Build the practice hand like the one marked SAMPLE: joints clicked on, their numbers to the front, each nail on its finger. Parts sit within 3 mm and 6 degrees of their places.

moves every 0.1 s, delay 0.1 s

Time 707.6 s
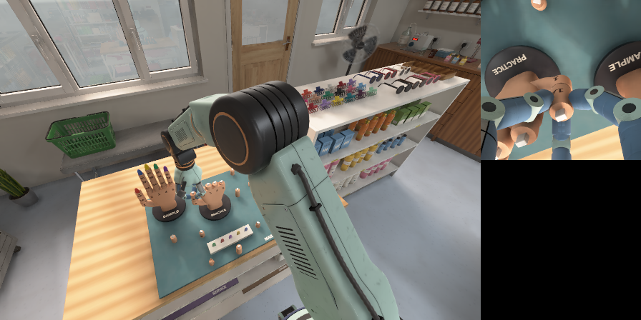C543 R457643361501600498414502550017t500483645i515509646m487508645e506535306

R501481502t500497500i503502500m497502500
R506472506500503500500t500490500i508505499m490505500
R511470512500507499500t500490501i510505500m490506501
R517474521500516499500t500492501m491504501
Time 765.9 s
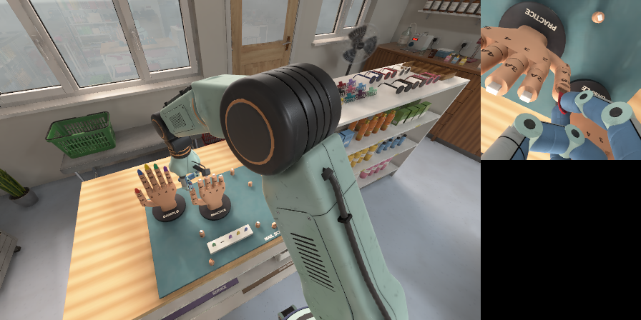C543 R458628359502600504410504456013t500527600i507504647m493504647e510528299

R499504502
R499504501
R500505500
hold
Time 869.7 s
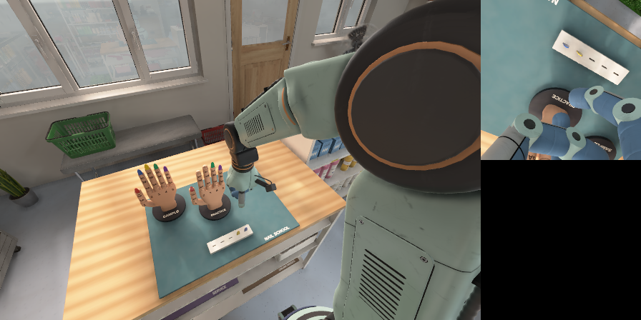C543 R504633343500600501411501455026t500528602i515509647m485509647e532514283

R508551492
R505546495
R503539497
R501527499t500501500
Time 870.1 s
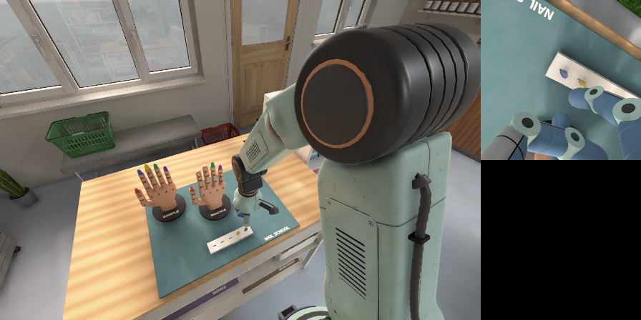C543 R506654340501600500411500455026t500528602i515509647m485509647e527520295

R500517500t500500499
R500508500t500500499
Rt500500501
hold
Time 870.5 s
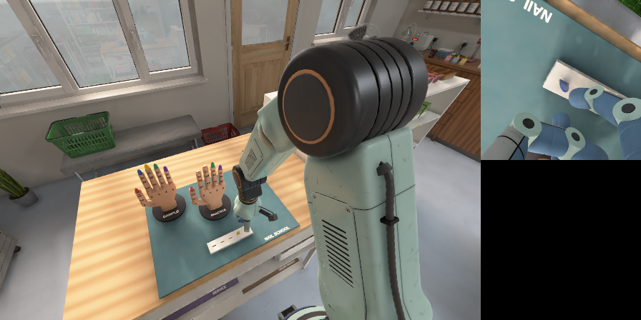C543 R506658340500600500411500455026t500528602i515509647m485509647e526522298

Rt500500501
R500502500
R500510500
R500519499t500500499
R500521499
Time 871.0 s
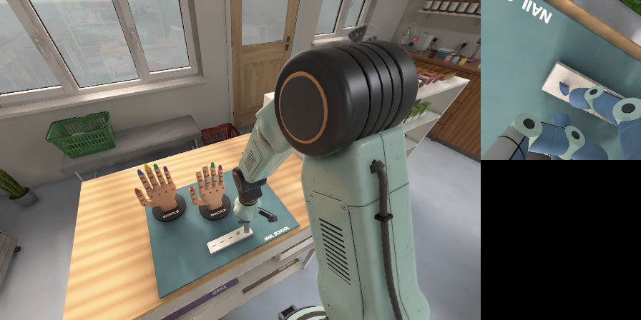C543 R506662340500600500411500455026t500528602i515509647m485509647e524524301

R501519500
R501512500t500500501
Rt500500501
hold
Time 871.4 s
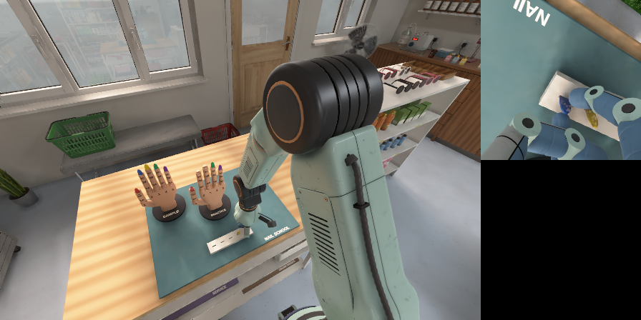C543 R507668340500600500411500455026t500528603i515509647m485509647e522527305

hold
Rt500500499i498498500m502498500
hold
Ri498498500m502498500
Ri497499500m503499500
Rt500500501i497499500m503499500
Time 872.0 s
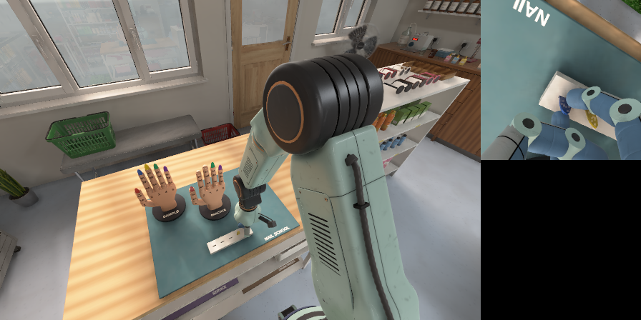C543 R507668340500600500411500455022t500528602i512507647m488507647e522527305

Ri497499500m503499500
Ri497498500m503498500
Rt500500499
Ri498498500m503498500
Ri498499500
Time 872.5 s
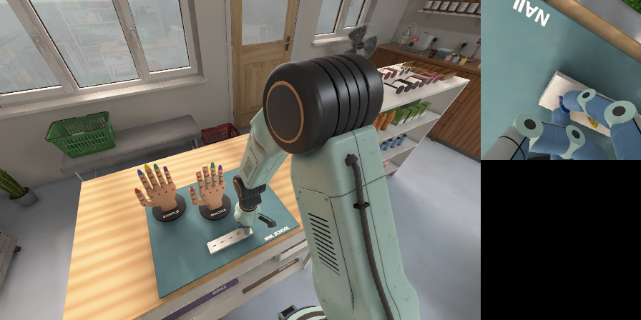C543 R507668340500600500411500455016t500528602i509505647m491505647e522527305

Rt500500499i498499500
Ri497499499m502499499
R500499500t500499500i496499499m503499499
R500495500i496499498m504499498
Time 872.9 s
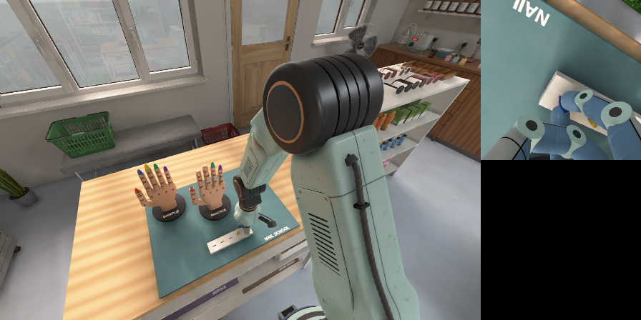C543 R507667340500600500411500455015t500528601i508504647m492504647e522527305

R500490500i495499498m505499498
R500484500t500499499
R498477500t500500499m505499498
R492467500
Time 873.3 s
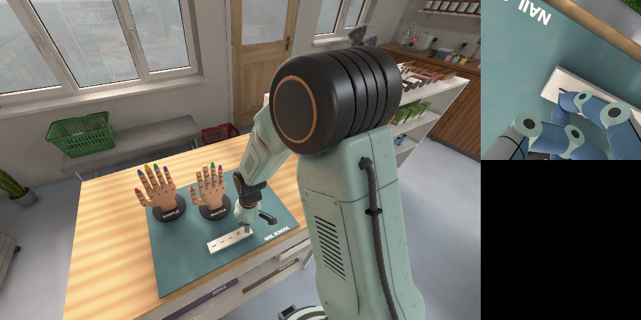C543 R506661340500600500411500455013t500527600i507504647m493504647e525523299

R485460500
R477458501
R472459503
R468459507500500499500
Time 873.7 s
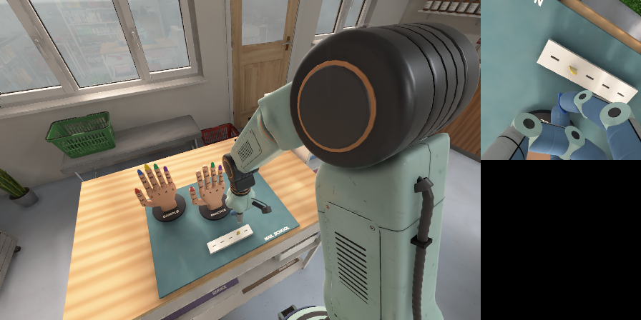C543 R497643341501600501411501455013t500527600i507504647m493504647e527517289

R468461510
R468463513500500499500
R468463515500500499500
R468464518500500499500
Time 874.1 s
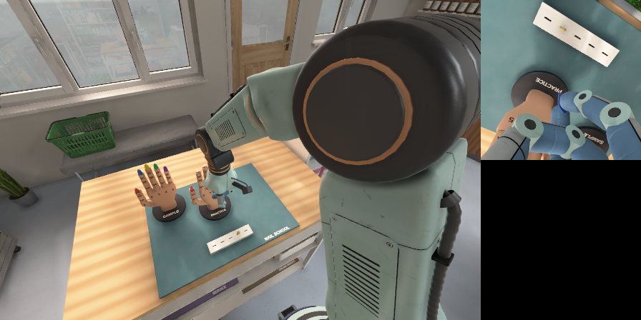C543 R483626346503600501410503456013t500527600i507504647m493504647e526517286

R469465521501500499500
R471467525501499499500
R474470526
R479476525
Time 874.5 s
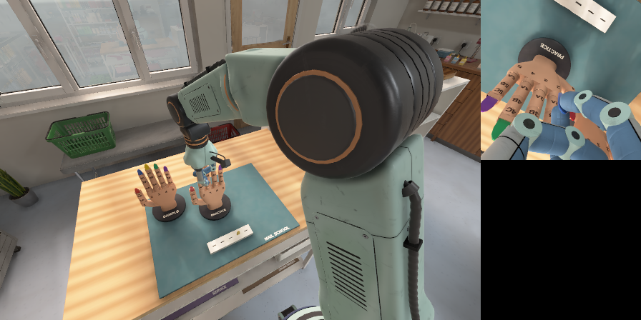C543 R471611356505600502411505455013t500527600i507504647m493504647e520520291

R485484522
R491493515
R495500509
R498503504
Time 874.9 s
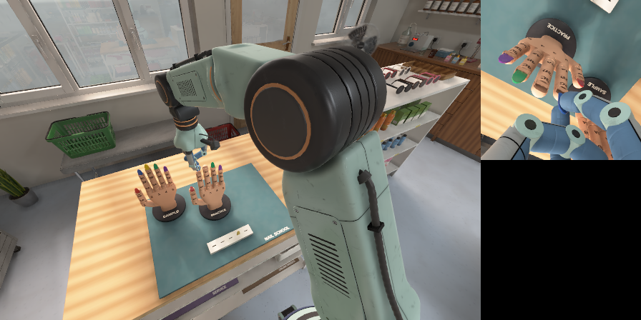C543 R466607363504600502411505455013t500527600i507504647m493504647e516524296

R500502501
hold
hold
R500502500499501502500
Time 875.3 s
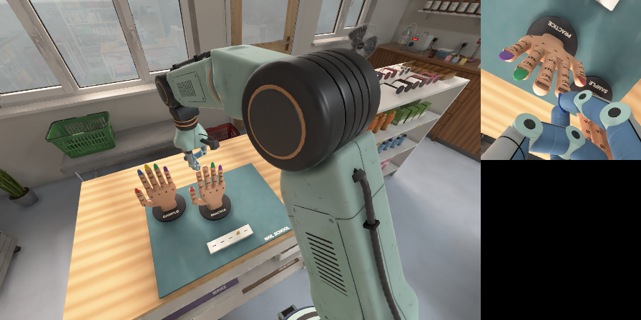C543 R466607363504600502411505455013t500527600i507504647m493504647e516524296

R500505501498501504500
R501506501498501503500
R501506500
R499504501
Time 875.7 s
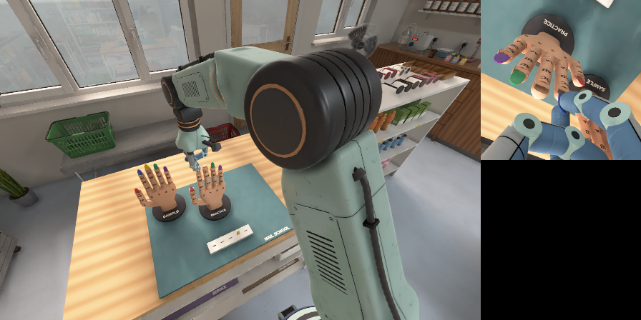C543 R466609363501600500410500456013t500527600i507504647m493504647e517524297

R498503502
R499503501
R501504500
R501503499
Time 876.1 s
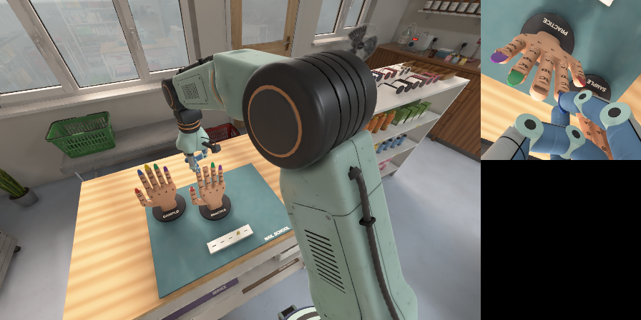C543 R466611364501600500410501456013t500527600i507504647m493504647e516524297

hold
hold
hold
R500502500
R500504501
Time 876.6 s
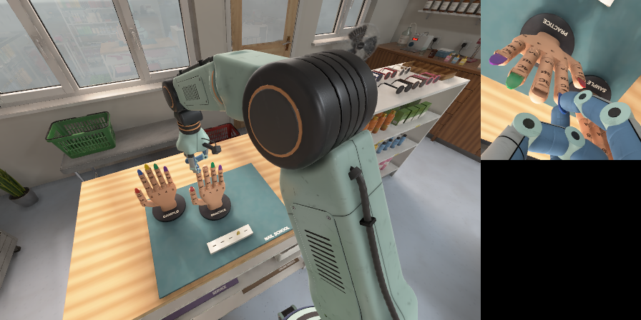C543 R466611364501600500410501456013t500527600i507504647m493504647e516524297

hold
R500501500
hold
hold
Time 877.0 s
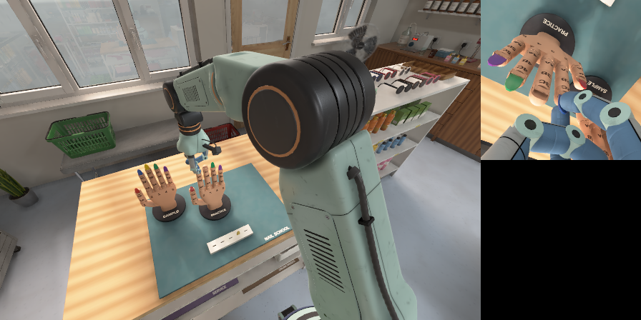C543 R466612364501600500410501456013t500527600i507504647m493504647e516525297

Rt500499499i503501500m497501500
hold
Rt500500498i502502500m498502500
Ri502502500m498502500
Rt500501500i502502500m498502500
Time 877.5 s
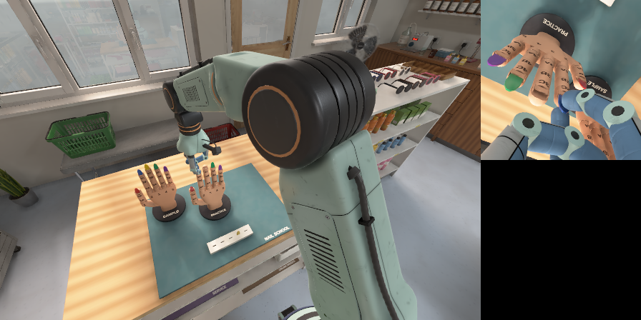C543 R466612364501600500410501456017t500527599i510505647m490505647e516525297

Rt500501501i503502500m498502500
Rm497502500
Rt500499500i503502500
Rt500499500i503502500m497501500
